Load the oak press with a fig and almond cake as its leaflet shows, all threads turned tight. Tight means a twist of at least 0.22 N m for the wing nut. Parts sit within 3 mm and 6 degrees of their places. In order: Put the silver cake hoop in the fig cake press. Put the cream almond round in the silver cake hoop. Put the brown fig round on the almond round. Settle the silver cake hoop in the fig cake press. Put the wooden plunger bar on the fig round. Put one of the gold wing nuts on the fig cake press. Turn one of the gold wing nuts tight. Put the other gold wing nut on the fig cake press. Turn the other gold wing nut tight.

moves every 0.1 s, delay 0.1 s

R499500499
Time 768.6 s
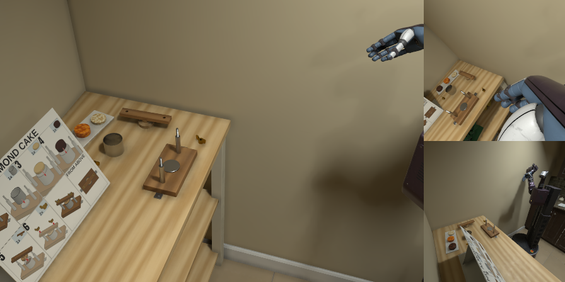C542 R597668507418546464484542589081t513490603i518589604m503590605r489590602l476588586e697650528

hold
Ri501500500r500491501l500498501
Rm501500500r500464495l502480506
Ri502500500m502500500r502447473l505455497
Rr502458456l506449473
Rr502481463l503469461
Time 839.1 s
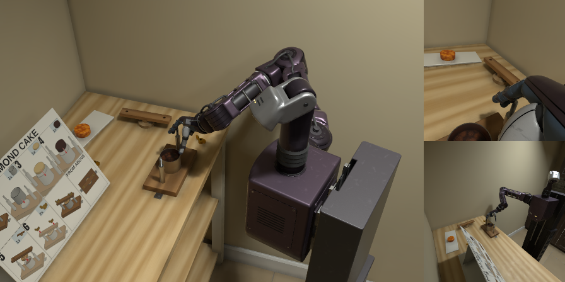C542 R470765540452586485467498594081t513490603i519585605m505589606r492534555l482533550e554710558

R490478520501510498500t500513500i500491499m500489499
R484474533501514497500t500504500i500492499m500489500
R478475547500516497500t500505500i500496500m500495500e485483497
R475480557500517497500i500495500m500495500
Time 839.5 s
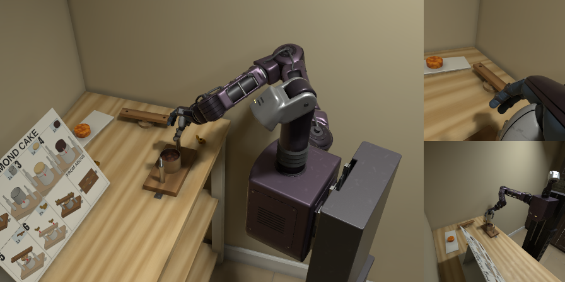C542 R467759547453588491477498597056t513506604i520573605m505575605r492534555l482533550e552706558

R474487561500517497500i500499500m500499500
R472493562500517497500t500507500i500496500m500497500r500500498l500500498
R472502562500518497500t500502500i500499500m500499500r499500500l500499500e461501492
R473513559500519497500t500506500i500496500m500496500r500500499l500500499e454507489
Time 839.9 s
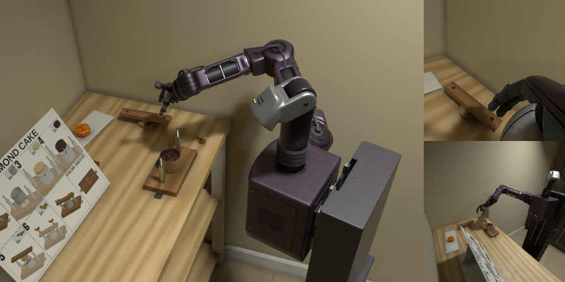C542 R457753571456590500500500600047t513511605i520569605m505571605r492534555l482533550e543703556

R476526550500518497500t500497500i500501500m500499500r500500501l500500501
R479539534500514498500
R484543519501508499500
R488536508
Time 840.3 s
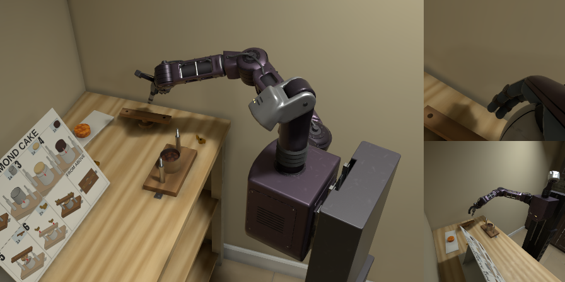C542 R447761591460591508522501598044t513512605i520568605m505569605r492534555l482533550e525708551

R493523502
hold
hold
hold
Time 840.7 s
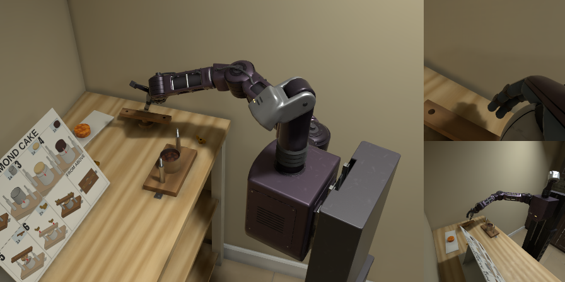C542 R443772593461591510525500597046t513510605i520569605m505569605r492534555l482533550e519715548

hold
hold
R499507502500501500500
R497514506
R495522509
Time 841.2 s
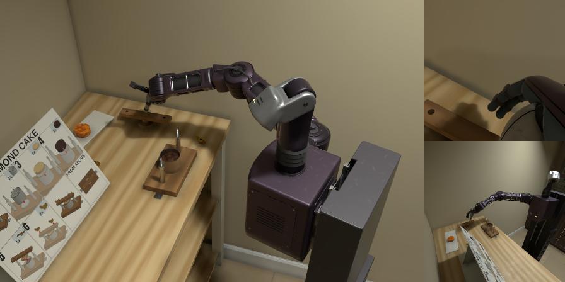C542 R443774594461591510525500597047t513510605i520569605m505569605r492534555l482533550e519716548

R494524510
R495524508500501500500
R494522505
R494518502
